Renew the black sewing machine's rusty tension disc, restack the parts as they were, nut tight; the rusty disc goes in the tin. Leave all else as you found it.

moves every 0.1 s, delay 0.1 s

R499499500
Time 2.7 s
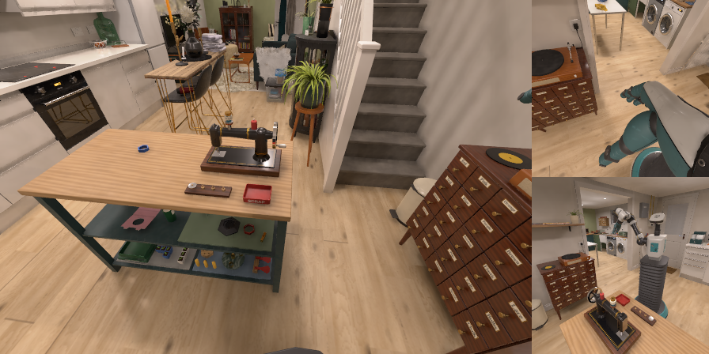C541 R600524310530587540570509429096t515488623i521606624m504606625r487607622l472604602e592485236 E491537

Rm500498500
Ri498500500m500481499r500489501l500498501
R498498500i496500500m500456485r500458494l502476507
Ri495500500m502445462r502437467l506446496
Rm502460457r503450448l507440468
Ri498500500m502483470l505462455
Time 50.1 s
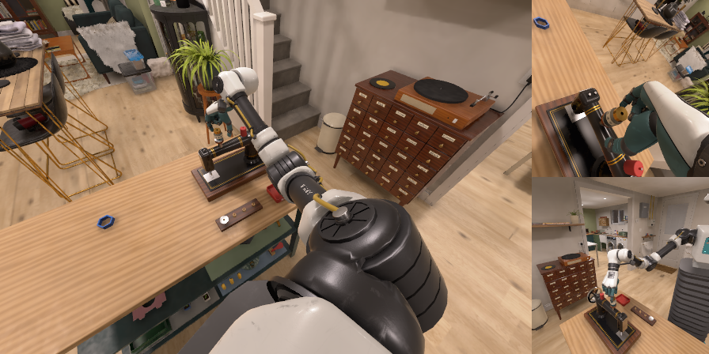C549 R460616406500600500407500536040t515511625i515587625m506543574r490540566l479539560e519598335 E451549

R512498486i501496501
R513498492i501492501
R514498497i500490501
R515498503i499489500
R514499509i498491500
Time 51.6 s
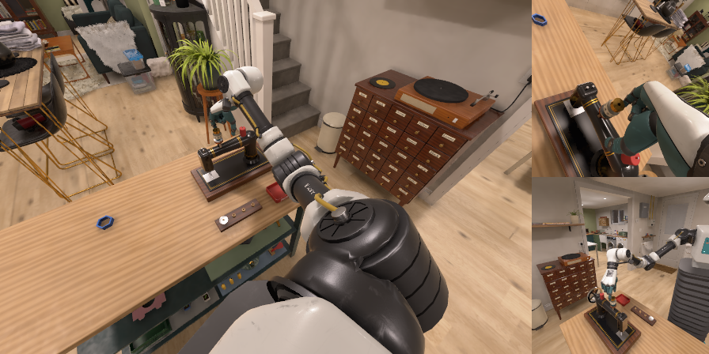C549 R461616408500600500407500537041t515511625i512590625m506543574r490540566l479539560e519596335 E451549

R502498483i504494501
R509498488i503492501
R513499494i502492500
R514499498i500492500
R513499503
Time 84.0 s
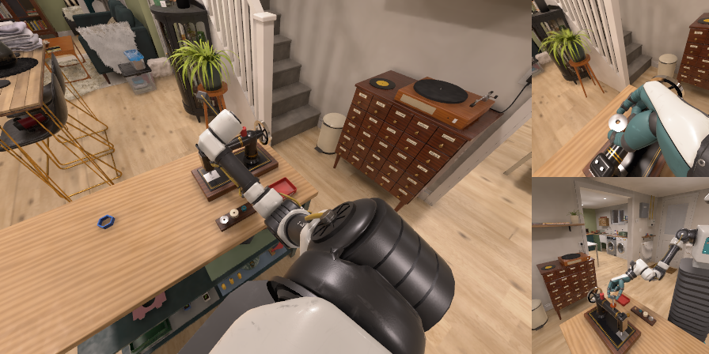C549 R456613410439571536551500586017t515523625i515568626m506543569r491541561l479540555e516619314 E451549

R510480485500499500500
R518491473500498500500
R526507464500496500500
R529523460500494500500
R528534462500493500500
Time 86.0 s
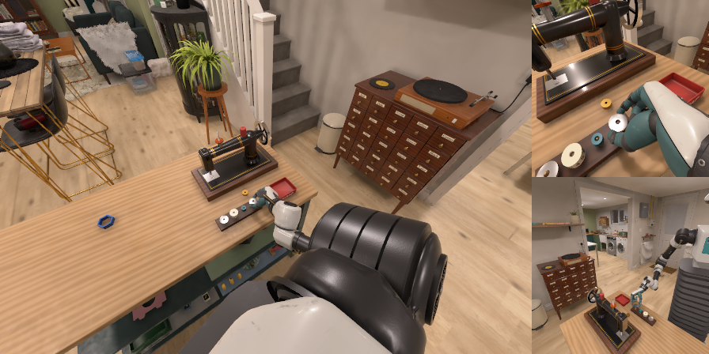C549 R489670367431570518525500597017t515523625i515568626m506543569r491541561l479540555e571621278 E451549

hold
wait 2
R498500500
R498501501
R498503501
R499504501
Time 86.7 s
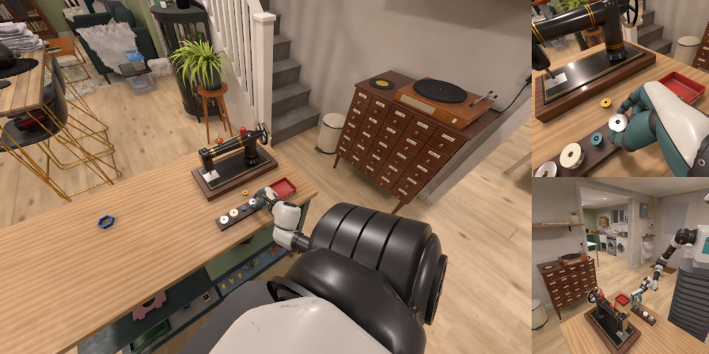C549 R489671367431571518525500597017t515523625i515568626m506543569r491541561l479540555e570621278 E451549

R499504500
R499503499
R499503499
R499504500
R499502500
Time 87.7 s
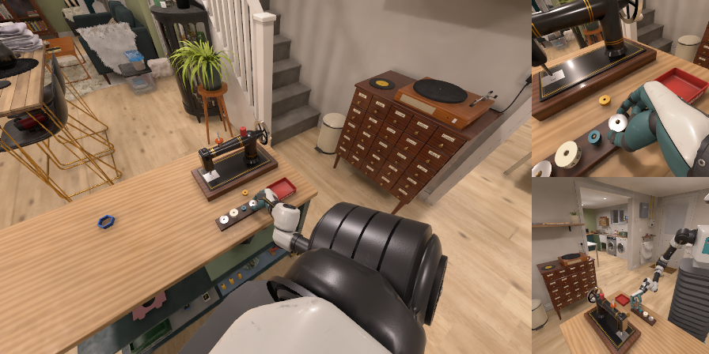C549 R489674367431571518525500597018t515523625i515567626m506543569r491541561l479540555e568622278 E451549

R499494500t500496500i500505500
R499487500t500491500i500512500m500500501r500500501l500500501
R498476501t500493500m500500502r500500502l500500502
R495462506500502500500t500496500i500506500m500500504r500499503
R489453513501504500500m500500504r500499503l500500502
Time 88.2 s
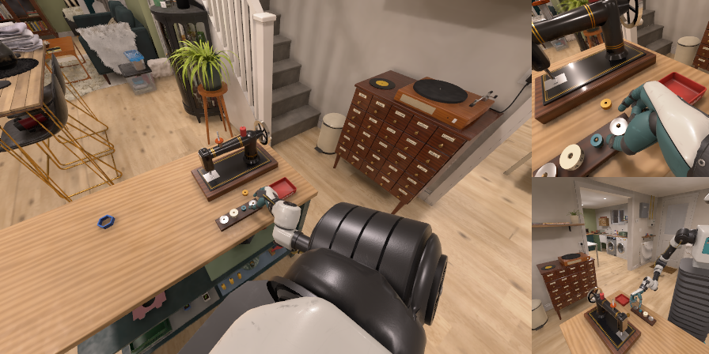C549 R489669368431570518525501597031t515515625i515578626m506543570r491541562l478540556e571621279 E451549

R482451522501506500500t500501500
R476454530500507500500r499500502
R473458536500508499500m500500501l501499502
R471459538500509499500l500499501
R471461538500509499500l500499501
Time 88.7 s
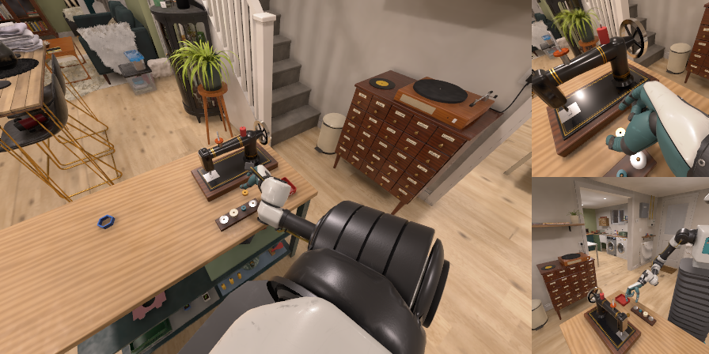C549 R481648379433570524534500594031t515515625i515579626m506543574r490540566l479540559e564622290 E451549

R472461537500509500500
R471463537500508500500
R470467538500508500500i500499500
R466476538500506500500
R466487535500505500500
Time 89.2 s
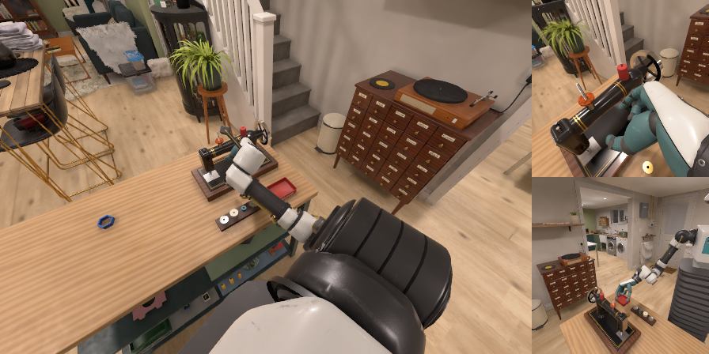C549 R466629400438571534548501588031t515515625i515579626m506543574r490540566l478539560e531624306 E451549

R471496527
R480499518
R490500508
R497499501501500500500
hold
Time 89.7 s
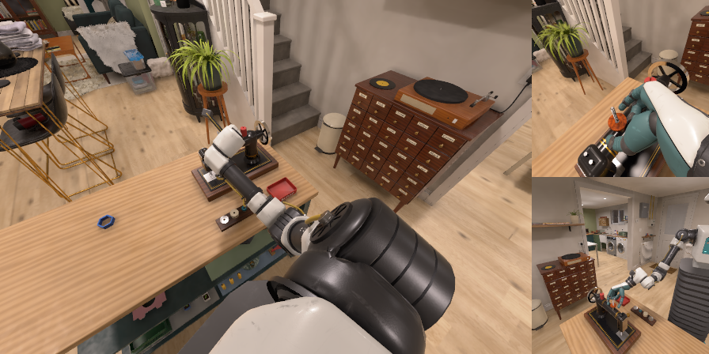C549 R456628410439571535551501586031t515515625i515579626m506543574r490540566l478539560e518622310 E451549

R501498498
hold
Rt500512500i500487500
R501498499
Rt500511499i500492499
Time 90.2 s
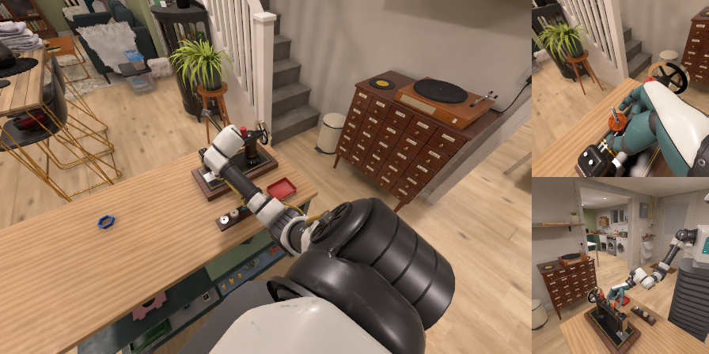C549 R456628410439571536551500586027t515517625i515576626m506543574r490540566l478539560e518622310 E451549

R501498498t500500499i500496499
Rt501503499i501492498m500500499r500501499l501500499
Rm500500497r500500497l501500498
Rt500505499i501494499l501500497
Rm500500497r500500497
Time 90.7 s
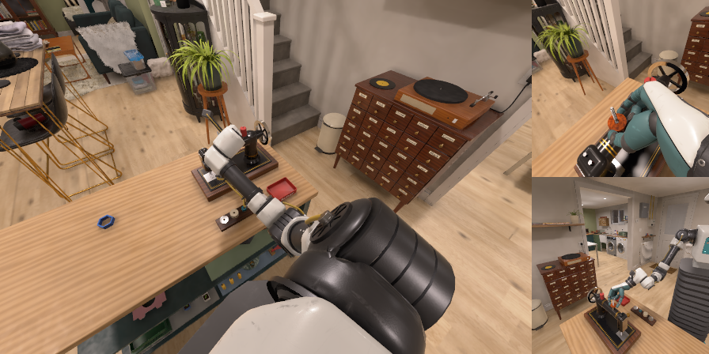C549 R456628410439571536551500586017t515523624i515567625m506543572r490540564l479539558e518622310 E451549

Rm500500497l500501498
Rr500501498
R500493498
R500484498
R500475499
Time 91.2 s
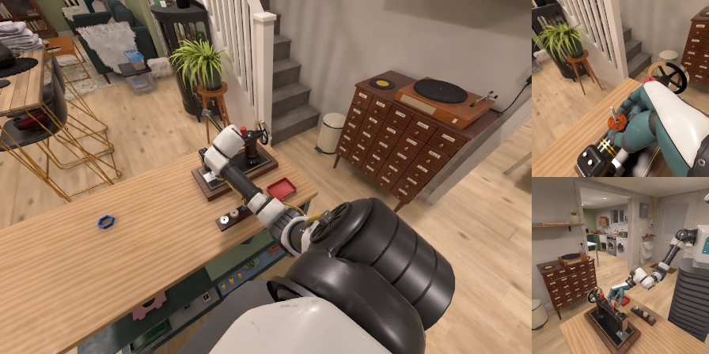C549 R456628410439571536551500586017t515524624i515568626m507543569r490541562l479540556e518622310 E451549

R501471499
R501470498
R500470498
R500470498
R500471498
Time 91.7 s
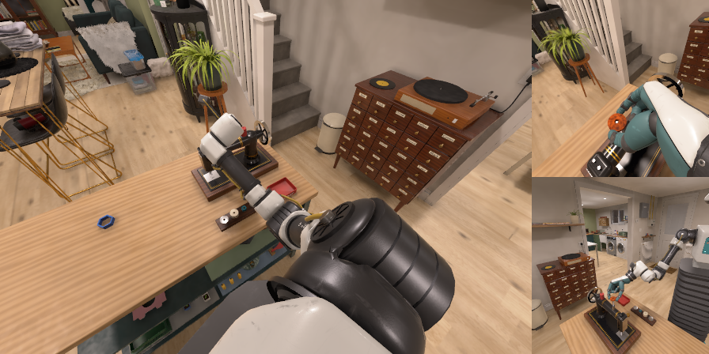C549 R456616410439571536551500586017t515523624i515568626m507543569r490541561l479540556e517619313 E451549

R503472494500500499500
R509477485499500498500
R518489475498501497500
R527505467496501494500
R534520467495502492500
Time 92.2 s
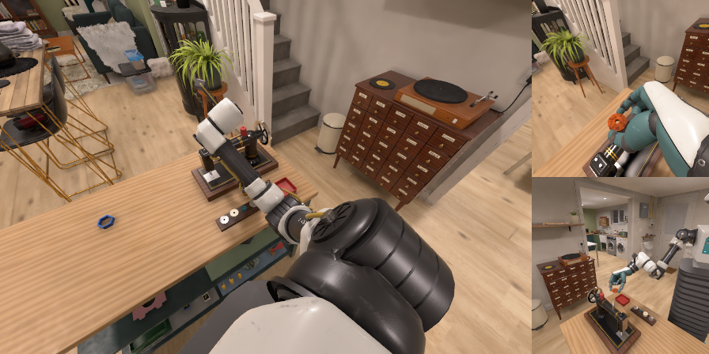C549 R459605405441572535551500586017t515523624i515567626m507543569r490541561l479540556e518618316 E451549

R538530473494502491500
R539536482493502490500
R539538488493502489500
R539538491493502489500
R538539491493502489500
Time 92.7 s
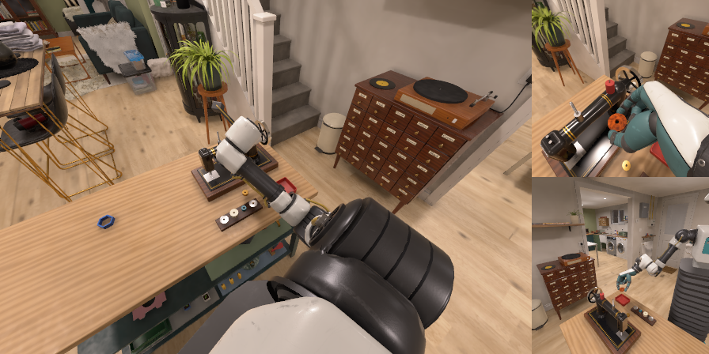C549 R477620394453583530554500584017t515523624i515567626m507543569r490541561l479540556e537621311 E451549

R538539491493502489500
R538539491493502490500
R538539491493502490500
R539539491493502491500
R539540491494501492500
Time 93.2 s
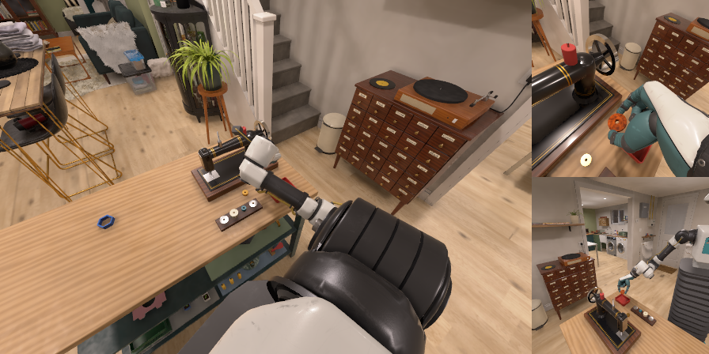C549 R497640390469593521557500582017t515523624i515567626m507543569r490541561l479540556e555618308 E451549

R538539492496501494500
R533541492498501496500
R526543494t501504500m500500499r500501499l500500499
R516540495500500499500
R507531497
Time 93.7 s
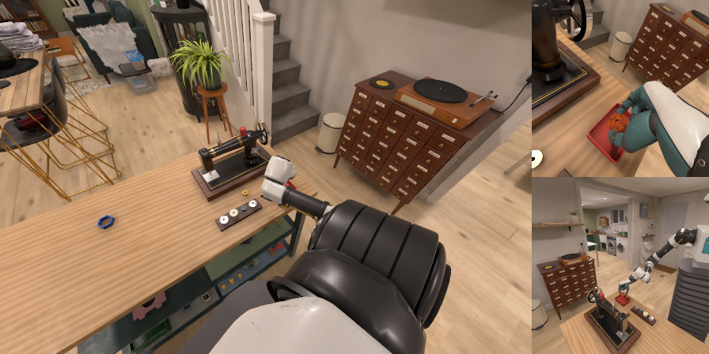C549 R514661387478596515558500581017t515523624i515567626m507543569r490541561l478540555e568614303 E451549

R500518499
hold
hold
hold
hold
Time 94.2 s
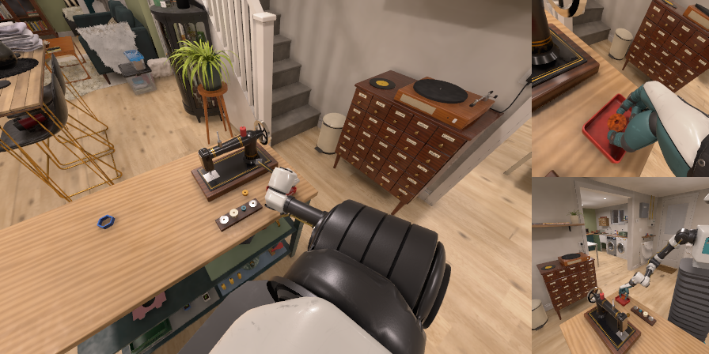C549 R516670386479596515558500581018t515523625i515567626m507543568r490542561l478540555e566617299 E451549

hold
R502504504
R504511507
R504516506
R501516502
R500512500
R499507500
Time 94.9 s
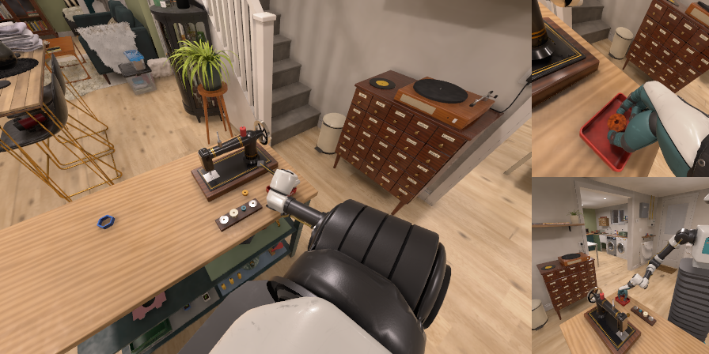C549 R517676389479596515558500581018t515523625i515567626m507543568r490541561l478540555e563619298 E451549

R499503499
R499500499
hold
hold
hold
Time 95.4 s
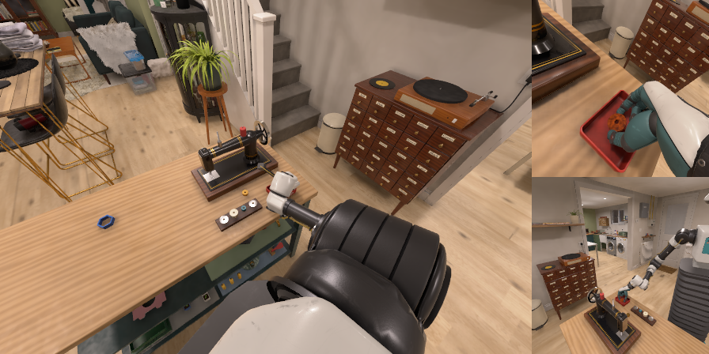C549 R517677389478596515558500581017t516523625i515567626m507543568r490541561l478540555e563620298 E451549

R499499500t500502500i500498500
R499498500t500501500i500499500
R499497499t500498500i500502500
R499495499t500496500i500504500
R499486499t500492500i500509500m500500502r500500501l500500501
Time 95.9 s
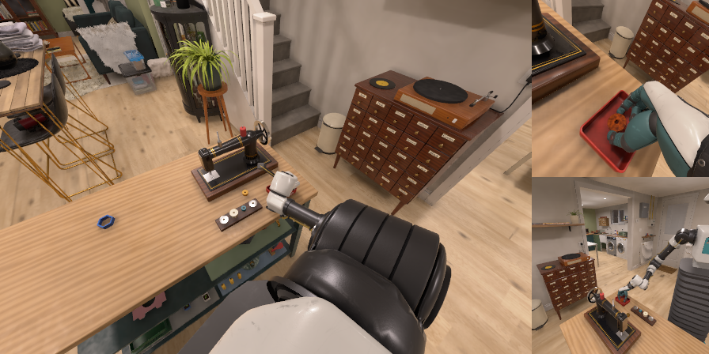C549 R517677389479596515558500581020t515521625i515569626m507543568r490541561l478540555e563619298 E451549

R499476500t500495500r500500502l500500502
R499472500t500498499i500504499m500500505
R499475500r500500502l500500502
R499485499t500501500r500500502
Rm500500502r500500502l501500502
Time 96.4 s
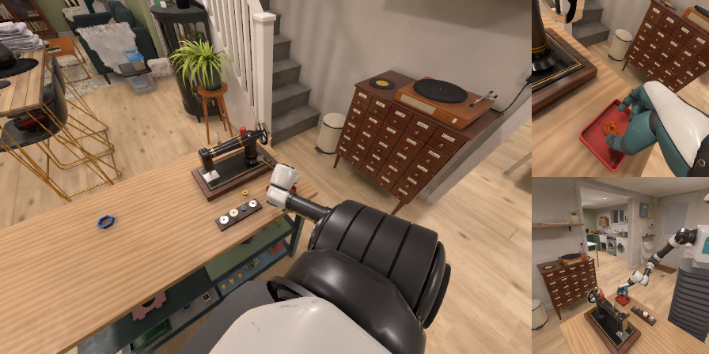C549 R517667389479596516558500581028t515517624i515576625m507543573r490541563l478540557e568614301 E451549

R499498499
Rr500499501
Rr500499501l500499501
R495498496t500488500i500512501
R486497491t500485500i500516501
R475495483500497500500r500500501
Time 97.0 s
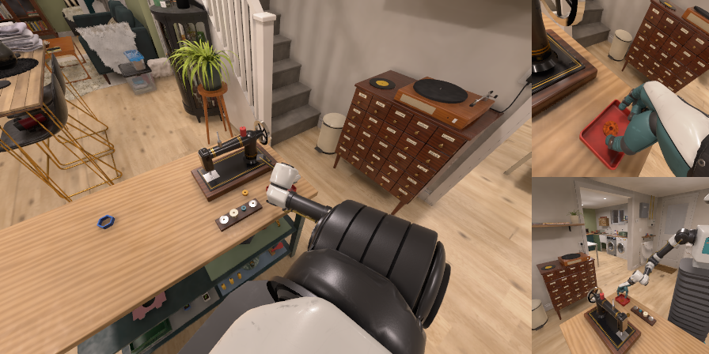C549 R516667388479596515558500581037t515511625i515583626m507543574r490540565l478539560e568615301 E451549

R465494476500491501500i500505499
R462494473500486502500
R462494473500482504500
R465494476501480504500
R467495477501480504500
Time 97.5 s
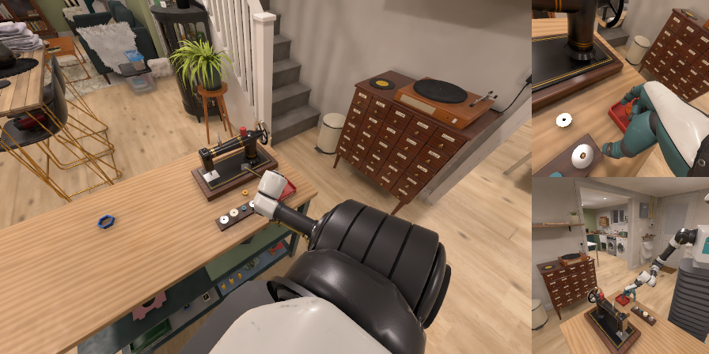C549 R501664377473596511542501591050t515502625i515592625m507543574r490540566l478539560e562622293 E451549

R468495478501480504500
R469495478500480504500
R470495479500480504500
R470495480500480504500
R469495480500480504500
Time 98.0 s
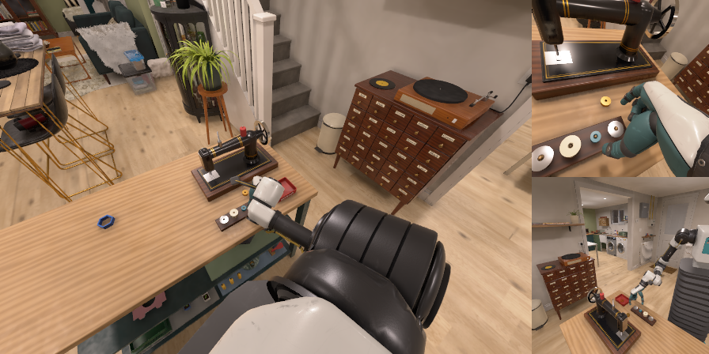C549 R484662365465593500506502600051t515502625i515592625m507543574r490540566l478539560e559626285 E451549

R468494479501480504500
R467494478501480504500
R465495476501480504500
R465501476500482503500
R467512477500485503500
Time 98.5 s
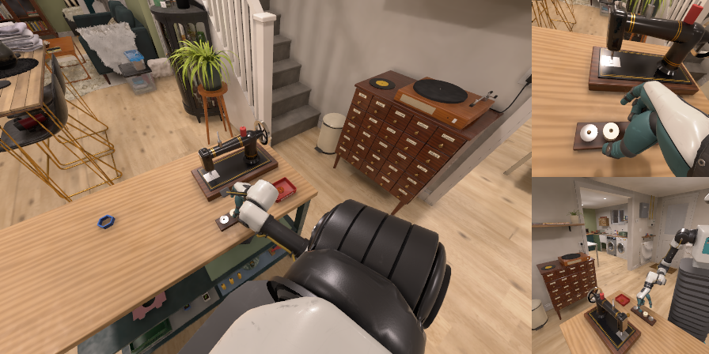C549 R470661355461591490476500597051t515502625i515592625m507543574r490540566l478539560e554629281 E451549

R474520483500490502500
R485523490500494501500
R495517497
hold
hold
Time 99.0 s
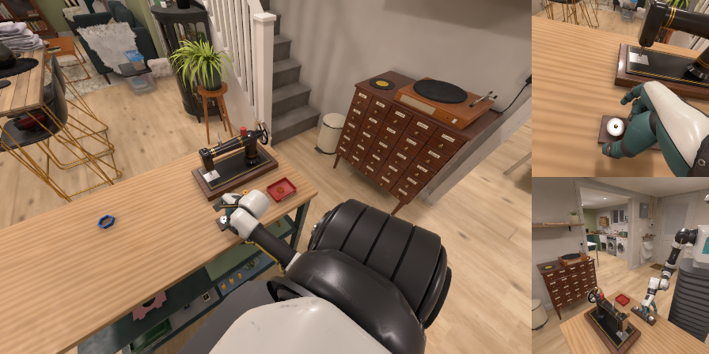C549 R462669349461591485463500593051t515502625i515592625m507543574r490540566l478539560e545632275 E451549

hold
hold
R499506500t500505500i500493500
R499512500t500511500i500487500
R499513500t500511500i500487500
R499507500t500510500i500487500
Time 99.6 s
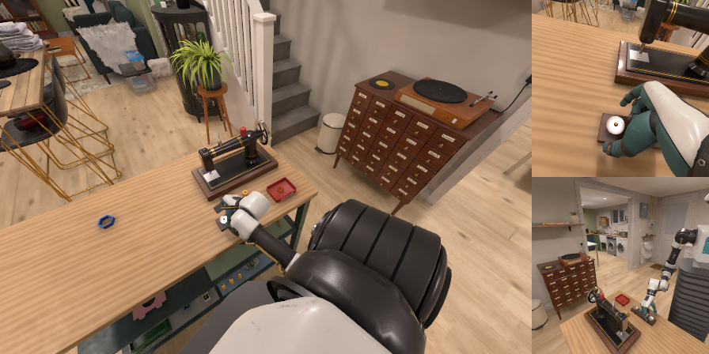C549 R462672349461591484463500593042t515507625i515585625m507543574r490540566l478539560e544632274 E451549

R499503500t500510500i500488500
Rt500509500i500488500
Rt500509500i500495500
Ri500498500
Rt500502499i501496499m500500498r500500499l501500499
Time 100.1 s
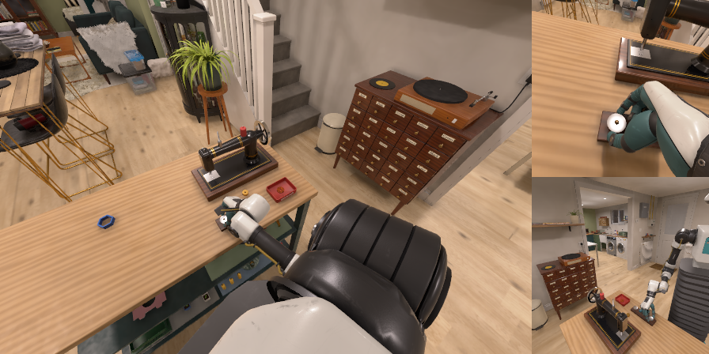C549 R462674349460591485464500593019t515521625i515568625m507543574r490540566l478539560e544632274 E451549

Rm500500497r500500497l501501498
Rt500504499i501493499m500500497l501500497
Rt500506499i500494499m500500497r500500497
Rm500500497r500500497l500500498
R499496499r500501498
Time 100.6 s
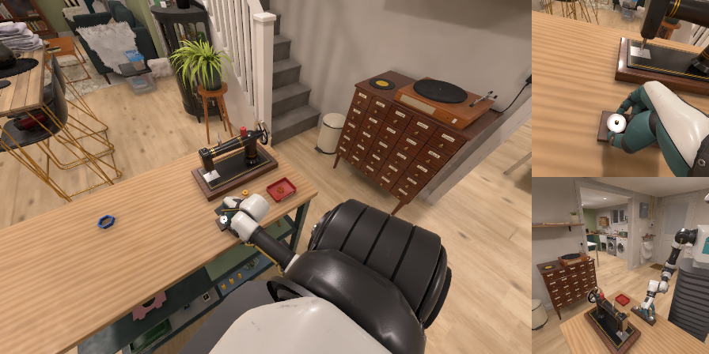C549 R462674349460591485464500593019t515521624i516566625m507543571r490540563l479539557e544632274 E451549

R499486499
R499474500
R500461504
R500454509500501500500
R501451519500504500500
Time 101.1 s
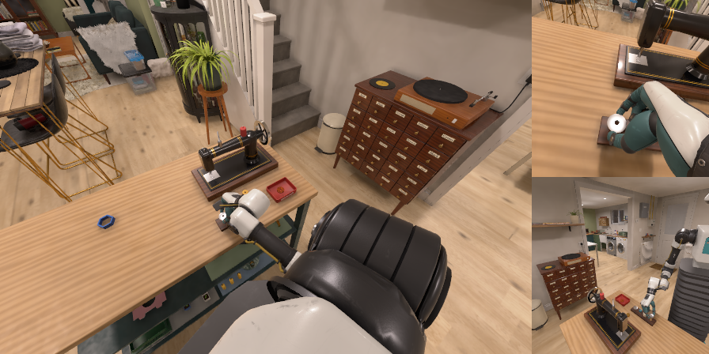C549 R462666350460591485464500593019t515521624i515566625m507543569r490541561l479539556e545632276 E451549

R501453528500507500500
R501455537500511500500
R502458540500515500500
R502459542500517500500
R502459541500519499500
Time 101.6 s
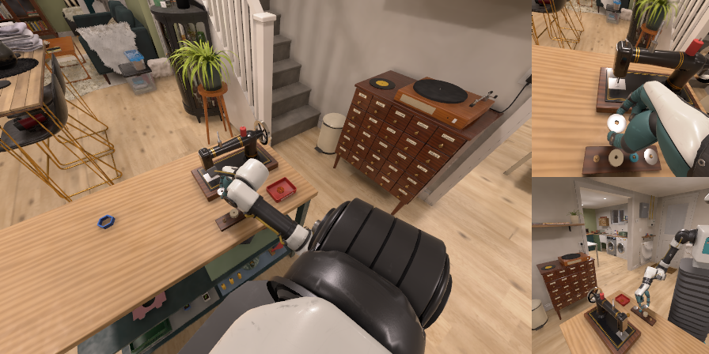C549 R463642366458590492480500598019t515521624i515566625m507543569r490541561l479539556e543627296 E451549

R502459542500519499500
R502459541500519500500
R502459542500519500500
R501459542500518500500
R496463544501516499500
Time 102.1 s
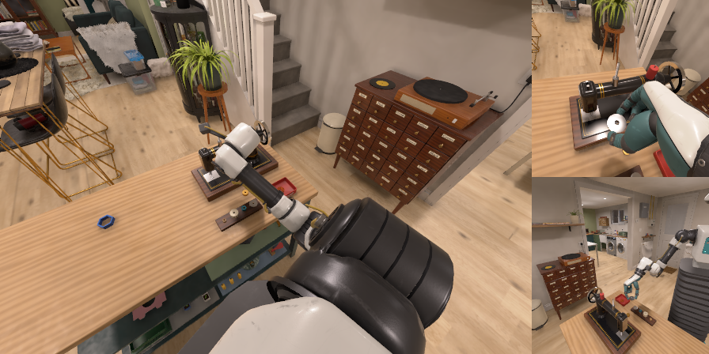C549 R464623387457590504512501599019t515521624i515566625m507543569r490541561l479539556e529621313 E451549

R491468546501514499500
R482478544500509500500
R478487540
R481499528
R489507515
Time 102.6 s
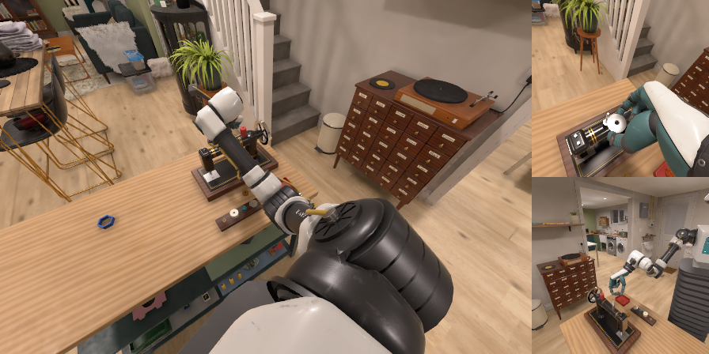C549 R457612408459591510527501596019t515521624i515566625m507543569r490541561l479539556e510610323 E451549

R496508504
R499503500
R500499498501500500500
R499499498
hold
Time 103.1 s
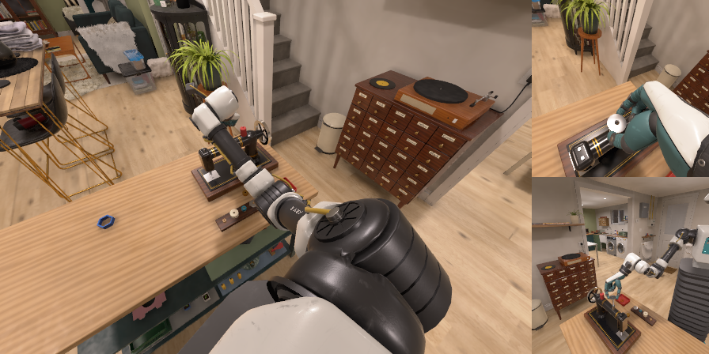C549 R456615411459591511527501596019t515521624i515566625m507543569r490541561l479539556e509610322 E451549

R499499498
R500501498t501505499m500501499r500500499l500501499
R500503498
R501504498
R500504498
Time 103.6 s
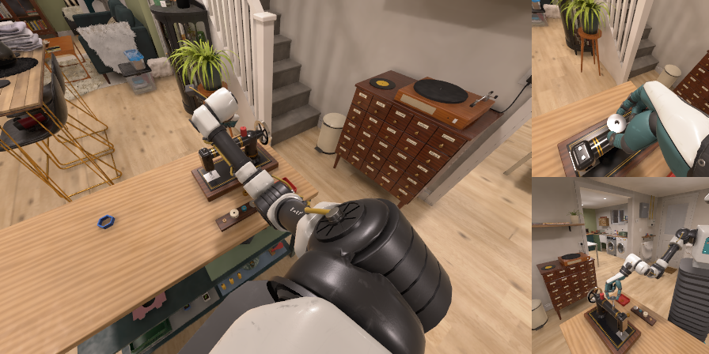C549 R455616411459591511527500596019t515521624i515566625m507544568r490541561l478540555e509610322 E451549

R500505498
R500504498
R500504498
R500504499
R500504499
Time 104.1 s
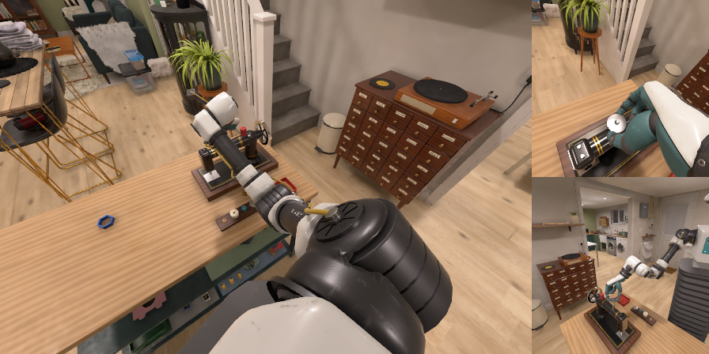C549 R455619411459591511527500596019t516521624i515566625m507544568r490541560l478540555e510612321 E451549

R500504498
R500504498
R500504498
R500504499
R500504499
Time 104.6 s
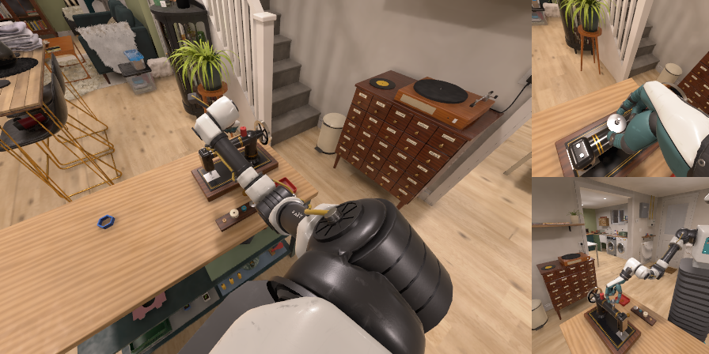C549 R455622411459591511527500596019t516521624i515566625m507544568r490541560l478540555e510612320 E451549

R500505498
R500504498
R500504498
R500504499
R500504498
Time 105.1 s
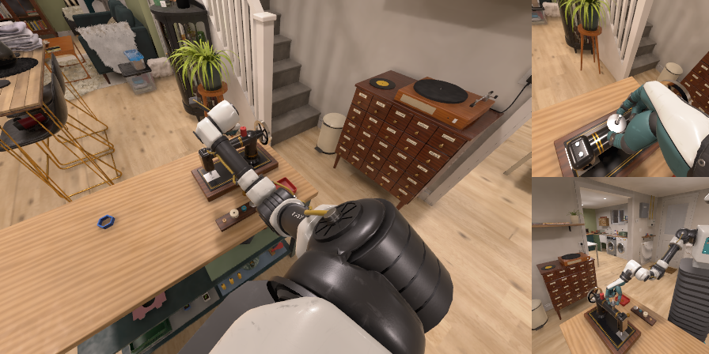C549 R455625411459591511527500596019t516521624i515566625m507544568r490541560l478540555e511613319 E451549

R500504498
R500504498
R500503499
hold
hold
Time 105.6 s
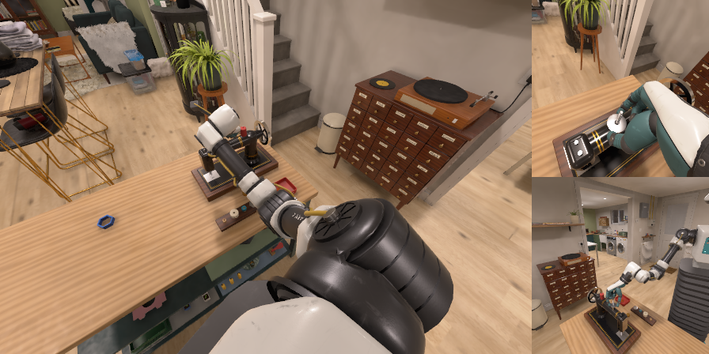C549 R455628411459591511527500596019t516521624i515566625m507544568r490541560l478540555e511614319 E451549

hold
hold
hold
R501497497
hold
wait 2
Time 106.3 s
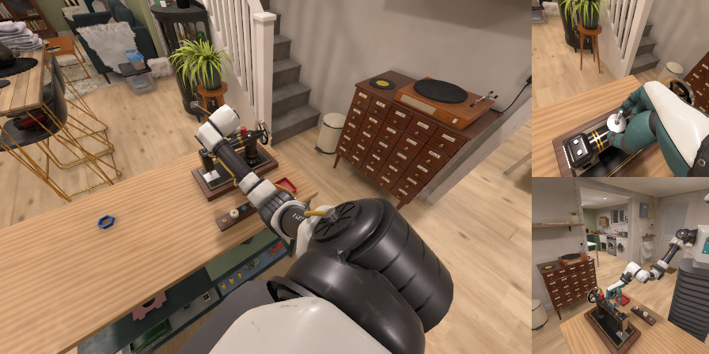C549 R456628410459591511527500596019t516521624i515566625m507544568r490541560l478540555e511614318 E451549

R500497498t500504500i501496499
R500496498t500501500i500499500
R500495498t500499500i500501500
R502495497t500497500i500503500
R509495492t500495500i500505500
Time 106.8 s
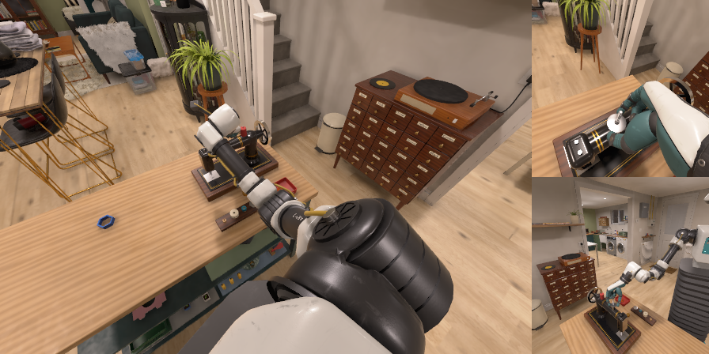C549 R456627410459591511527500596021t515520624i515568626m507544568r490541560l478540555e511614318 E451549

R518497486t500484500i500519500m500500502r500500502l500500502
R529501476501500502500t500482500i500522500m500499504r500499503
R537509467501500504500t500488500m499499505r500498503
R537519460502499507500r500499503l500500502
R532527458502499509500m500500502
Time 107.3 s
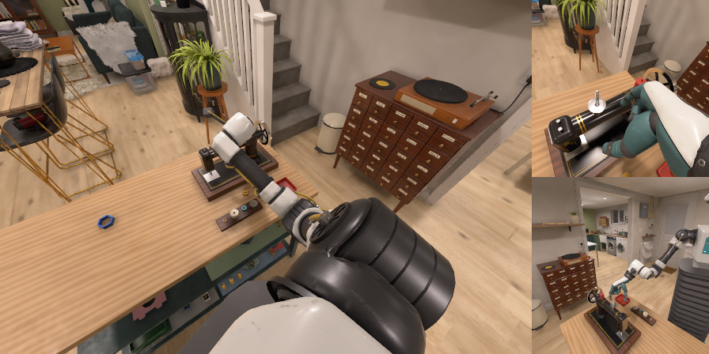C549 R468629401456589513527500596050t515502625i515591626m506543572r490540564l478540557e527619315 E451549

R527533456502499510500
R525534457503499511500r500501501l501499502
R525536457503499511500m500500501
R526537458503499511500
R526537458502500510500
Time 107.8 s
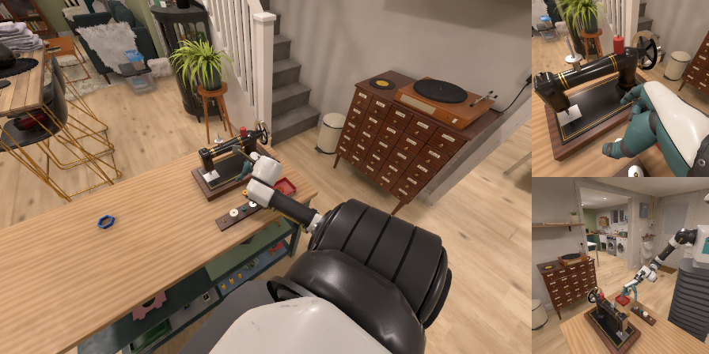C549 R480645381441579516526500597050t515502625i515592626m506543574r490540566l479539560e560620299 E451549

R525538460502500509500
R519540467502499507500
R514542476501499505500
R506536487
R502526495500500501500
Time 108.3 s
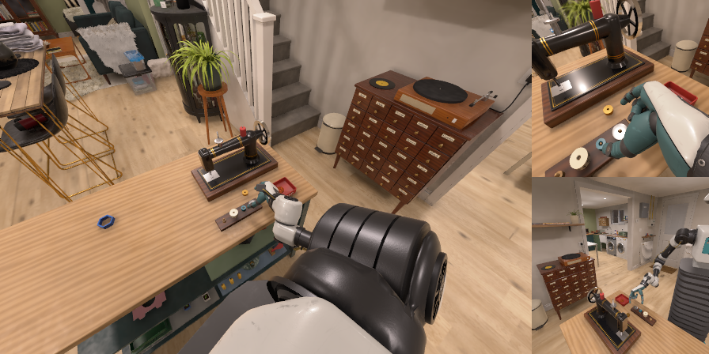C549 R490664366432571518526500597050t515502625i515592626m506543574r490540566l479539560e574618281 E451549

R499514499
hold
hold
hold
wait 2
R498499502
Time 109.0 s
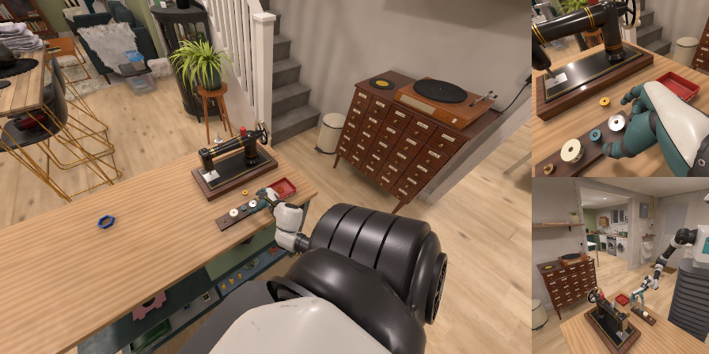C549 R490669365432571518526500597050t515502625i515592626m506543574r490540566l479539560e572620277 E451549

R497499502
hold
hold
hold
R499506502t500510500i500490500
R498512505t500511500i500489500
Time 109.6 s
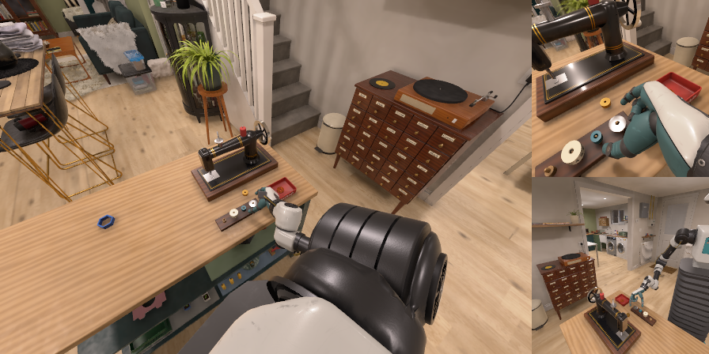C549 R490670366432571518526500597050t515502625i515592626m506543574r490540566l479539560e572620278 E451549

R498513506t500511500i500489500
R498508504t500510500i500488500
Rt500509500i500488500
Rt500509500i500487500
R499499499t500509500i500494500
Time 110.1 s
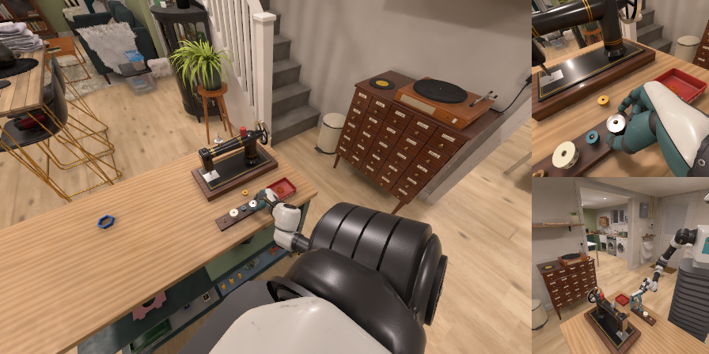C549 R490674368432571518526500597025t515518625i515573626m506543574r490540566l479539560e569622278 E451549

Rt500500499
Rt500502499i501496499m500500498r500500499l500500499
Ri501495498m500500497r500500497l500500497
Rt500505500i500494499m500500497
R499499500m500500497r500500497l500500497
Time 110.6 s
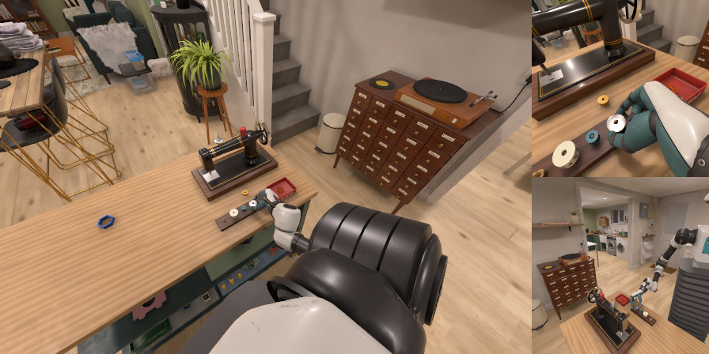C549 R490674368432571518526500597018t515521624i516566625m506543573r490540565l479539558e569622278 E451549

Rt500505499m500500497
R499497500r499501498
R499487500l500501499
R498474500
R496460503
